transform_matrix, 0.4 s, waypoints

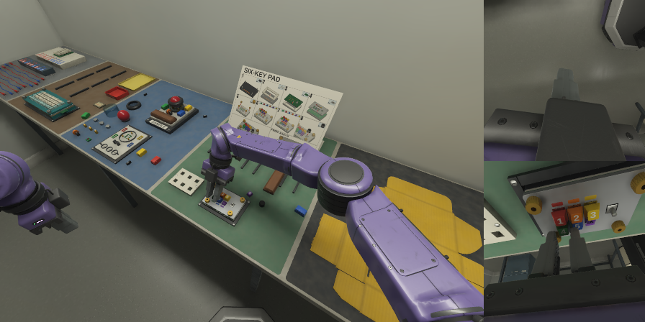R 490 107 51, -36 22 -91, -51 -86 0, 19. L 331 440 151, 0 0 -100, -77 -64 0, 0. Base. Camera 129 2 638, 66 1 -75, 2 -100 0
right matrix: 0.778 -0.513 -0.361 0.490 -0.465 -0.858 0.217 0.107 -0.421 -0.001 -0.907 0.051; gripper: 0.019
left matrix: 0.644 -0.765 0.004 0.331 -0.765 -0.644 -0.004 0.440 0.005 -0.001 -1.000 0.151; gripper: 0.000
base: 0.000 0.000 0.000

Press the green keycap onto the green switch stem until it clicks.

right matrix: 0.784 -0.504 -0.363 0.490 -0.457 -0.864 0.212 0.107 -0.421 -0.001 -0.907 0.064
